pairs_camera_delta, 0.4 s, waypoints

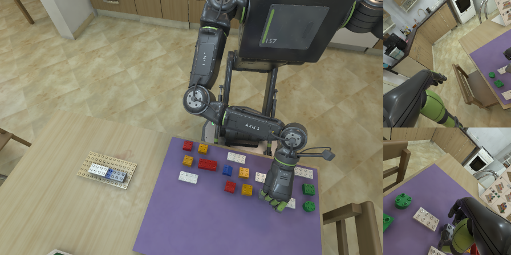R 262 219 685, -1 55 84, -24 81 -53, 18, tips 17 24 106, 17 70 108, 6 43 74, -10 40 66, -21 39 59. L 552 26 491, 0 53 85, 11 -84 53, 96, tips 15 12 123, 21 -106 124, 4 -106 125, -13 -107 122, -28 -104 102. Base. Camera 738, -1 -53 -85

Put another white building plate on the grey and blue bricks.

R: position x=+36 y=+12 z=+9 rotation rx=+0.0 ry=+0.3 rz=-0.2 thumb thumb_x=+0 thumb_y=+0 thumb_z=+0 index index_x=+0 index_y=+0 index_z=+0 middle middle_x=+0 middle_y=+0 middle_z=+0 ring ring_x=+0 ring_y=+0 ring_z=+0 little little_x=+0 little_y=+0 little_z=+0 | L: position x=+0 y=+0 z=+0 | base forward=+0 left=+0 turn_left=+0.0
